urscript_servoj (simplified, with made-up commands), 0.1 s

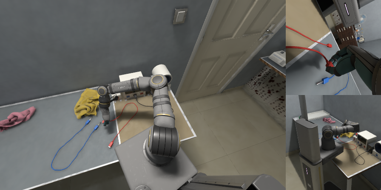R joints 38 86 75 99 134 -73 56, 376 182 79, 9 31 -94, -96 26 0, 13, tips 13 26 104, 17 51 105, 3 51 105. Torso joints 575. Base. Head -30 54. Camera 3 122 777, 50 -29 -81, -50 -86 0
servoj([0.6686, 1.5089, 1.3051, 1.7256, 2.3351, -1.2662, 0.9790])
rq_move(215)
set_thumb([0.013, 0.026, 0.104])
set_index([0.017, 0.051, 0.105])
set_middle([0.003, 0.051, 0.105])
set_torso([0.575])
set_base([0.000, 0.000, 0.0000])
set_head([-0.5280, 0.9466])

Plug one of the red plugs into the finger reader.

servoj([0.8291, 1.4795, 1.2871, 1.8102, 2.3498, -1.0861, 1.1497])
rq_move(254)
set_thumb([0.015, 0.043, 0.099])
set_index([0.017, 0.040, 0.101])
set_middle([0.004, 0.044, 0.103])
set_base([0.000, 0.000, -0.0001])
set_head([-0.5256, 0.9465])
